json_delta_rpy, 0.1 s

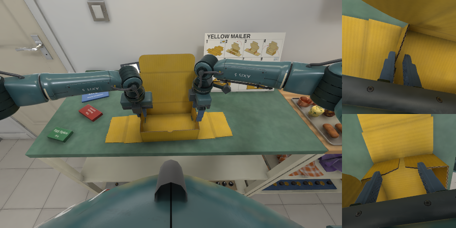R 515 -110 85, 2 0 -100, -100 -9 -2, 67. L 514 126 72, 20 1 -98, 7 -100 1, 16. Base. Head 0 48. Camera 107 0 522, 67 0 -74, 0 -100 0

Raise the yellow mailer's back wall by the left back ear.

{"right": {"position": {"x": -1.1, "y": 0.0, "z": -0.1}, "grip": 0.54}, "left": {"position": {"x": -4.2, "y": 10.5, "z": 6.3}, "rotation": {"roll": 0.0, "pitch": 1.0, "yaw": -0.1}, "grip": 0.00}}
